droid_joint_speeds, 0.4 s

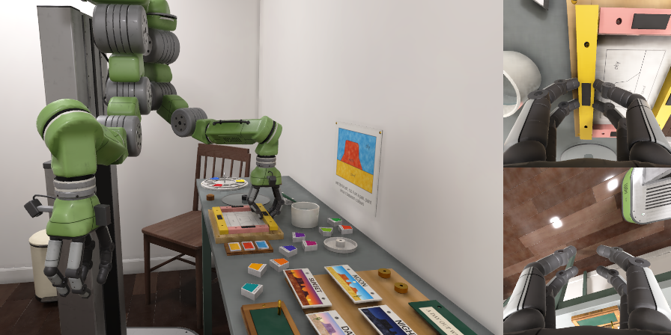R joints 85 -18 64 59 131 134 -34, 116 -596 96, 0 0 -100, 18 98 0, 30, tips 18 -23 147, 18 22 146, -18 23 147, -18 -23 147. L joints -35 -3 52 46 39 -117 84, 445 -61 37, 0 0 -100, -99 -17 0, 16, tips 18 15 145, 18 -18 145, -18 -17 146, -18 15 144. Torso joints 765. Base. Camera 381 -1184 413, 2 98 -20, 100 -2 1

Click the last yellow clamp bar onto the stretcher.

[-0.01, 0.02, -0.01, -0.01, 0.00, 0.00, 0.01, 0.77, 0.000, 0.000, 0.000, 0.000, 0.000, 0.000, 0.000, 0.000, 0.000, 0.000, 0.000, 0.000, 0.00, 0.07, -0.12, -0.05, -0.08, 0.14, -0.08, 0.99, 0.002, -0.002, -0.005, 0.000, 0.000, 0.006, 0.000, 0.000, 0.004, 0.000, 0.001, -0.003, -0.001, 0.000, 0.000, 0.000]
